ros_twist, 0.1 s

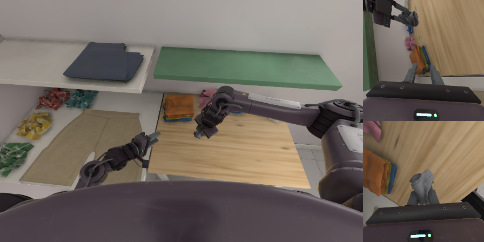R 442 -104 136, 15 9 -98, -82 -54 -18, 22. L 397 121 163, 65 -57 -50, -38 33 -86, 35. Base. Head 0 58. Camera 123 0 756, 53 0 -85, 0 -100 0

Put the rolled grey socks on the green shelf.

right_twist: {linear: {x: 0.007, y: 0.008, z: 0.142}, angular: {x: 0.19, y: -0.23, z: -0.04}}
right_gripper: {position: 0.022}
left_twist: {linear: {x: -0.002, y: -0.003, z: 0.001}, angular: {x: 0.00, y: 0.00, z: 0.00}}
left_gripper: {position: 0.035}
cmd_vel: {linear: {x: 0.000, y: 0.000}, angular: {z: 0.00}}
head: {pan: 0.00, tilt: 0.00}
